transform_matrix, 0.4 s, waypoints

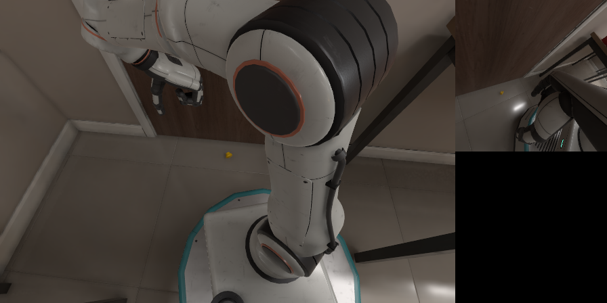R 489 206 625, -10 13 -99, 28 -95 -15, 65, tips 22 9 177, 22 127 179, 9 62 106, -14 57 94, -30 56 85. Base. Head -10 60. Camera 6 145 1149, 49 -9 -87, -17 -98 0
matrix: 0.955 0.282 -0.096 0.489 0.293 -0.947 0.131 0.206 -0.054 -0.154 -0.987 0.625; gripper: 0.065; thumb: 0.022 0.009 0.177; index: 0.022 0.127 0.179; middle: 0.009 0.062 0.106; ring: -0.014 0.057 0.094; little: -0.030 0.056 0.085
base: 0.000 0.000 0.000
head: -0.175 1.048

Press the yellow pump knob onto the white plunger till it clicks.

matrix: 0.979 -0.039 -0.198 0.486 0.032 -0.939 0.342 0.186 -0.199 -0.342 -0.918 0.555; gripper: 0.050; thumb: 0.022 0.019 0.177; index: 0.022 0.116 0.178
